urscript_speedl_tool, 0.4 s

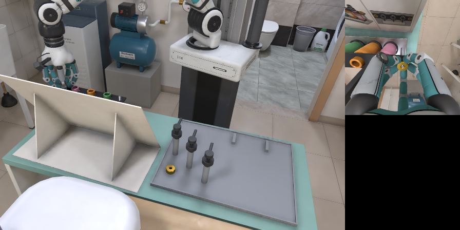R -360 510 845, 0 100 0, -38 0 92, 21, tips 0 -19 145, 17 -8 145, 13 13 145, -8 16 145, -18 -4 145. Base. Camera 634, 3 60 80, 100 -5 0

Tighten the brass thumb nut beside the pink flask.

speedl(in_tool([0.001, 0.001, -0.002, 0.00, 0.00, 0.00]), a=5)
rq_move(220)
set_thumb([0.000, -0.035, 0.017])
set_index([0.048, -0.031, 0.031])
set_middle([0.038, 0.035, 0.028])
set_ring([-0.015, 0.046, 0.025])
set_little([-0.052, -0.005, 0.031])
set_base([0.000, 0.000, 0.000])
